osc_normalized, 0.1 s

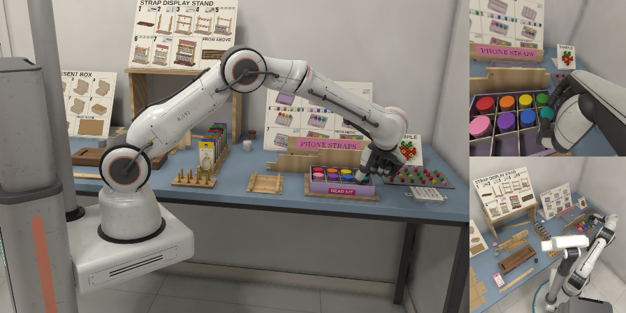R 765 -157 37, -4 37 -93, 97 24 5, 18, tips 24 39 155, 24 93 157, 9 62 101, -14 59 88, -31 55 80. Base. Camera -269 -929 543, 54 77 -34, 82 -57 1

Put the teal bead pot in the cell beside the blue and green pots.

[0.000, 0.002, 0.053, 0.000, 0.000, 0.000, 0.74, 0.000, 0.000, 0.000, 0.000, 0.000, 0.000, 0.000, 0.000, 0.000, 0.000, 0.000, 0.000, 0.000, 0.008, 0.002, 0.000, 0.000, 0.000]
